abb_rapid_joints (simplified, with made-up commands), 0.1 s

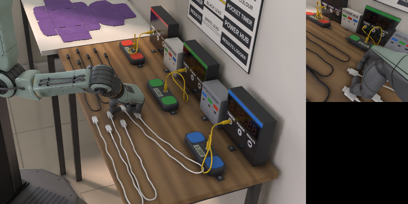R joints -9 -6 115 37 -92 -35, 399 199 785, -26 15 -95, 55 83 -1, 12, tips 22 34 129, 23 79 131, 8 52 90, -13 48 79. Torso joints 620. Base. Camera 1005 -902 1702, -34 75 -57, 90 43 4
MoveAbsJ [-8.9,-6.1,114.9,36.7,-92.2,-34.7], v10, fine, tool0;
g_MoveTo 12.4;
Set_thumb [22.0,33.9,128.5];
Set_index [23.2,78.6,130.6];
Set_middle [8.2,52.4,89.9];
Set_ring [-13.5,48.1,79.5];
Set_torso [619.9];
Set_base [0.0,0.0,0.0];

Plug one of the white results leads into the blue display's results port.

MoveAbsJ [-9.2,-6.7,113.4,36.8,-89.7,-35.7], v100, fine, tool0;
g_MoveTo 12.5;
Set_thumb [22.0,33.8,128.5];
Set_index [23.2,78.4,130.6];
Set_middle [8.2,51.9,89.6];
Set_ring [-13.5,48.2,79.0];
